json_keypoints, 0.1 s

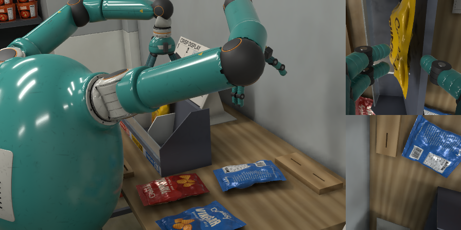R 380 -415 258, 24 -14 -96, -91 30 -27, 126, tips 0 -86 139, 12 85 140, -12 86 140. L 457 8 204, -3 8 -100, 85 -52 -7, 34, tips 0 28 145, 12 -23 147, -12 -23 147. Base. Camera -705 -1018 672, 71 60 -36, 63 -78 -7
{"right": {"points": [350.6, -398.5, 372.8, 446.4, -437.3, 277.6, 312.8, -393.7, 237.6], "thumb": [0.0, -85.9, 138.9], "index": [11.5, 85.4, 140.0], "middle": [-11.5, 85.6, 140.0]}, "left": {"points": [460.3, -2.3, 323.3, 480.0, -6.2, 202.0, 434.3, 21.8, 205.6], "thumb": [0.0, 27.9, 145.4], "index": [11.5, -22.6, 146.7], "middle": [-11.5, -23.1, 146.7]}, "base": [0.0, 0.0, 0.000]}

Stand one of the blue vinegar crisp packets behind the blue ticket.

{"right": {"points": [350.6, -398.3, 372.7, 446.3, -437.2, 277.5, 312.7, -393.5, 237.5], "thumb": [0.0, -85.7, 138.3], "index": [11.5, 85.1, 140.2], "middle": [-11.5, 85.9, 139.7]}, "left": {"points": [461.4, -2.5, 336.9, 479.6, -5.3, 215.7, 436.6, 21.0, 219.2], "thumb": [0.0, 25.2, 145.7], "index": [11.5, -22.8, 146.1], "middle": [-11.5, -23.8, 146.4]}}
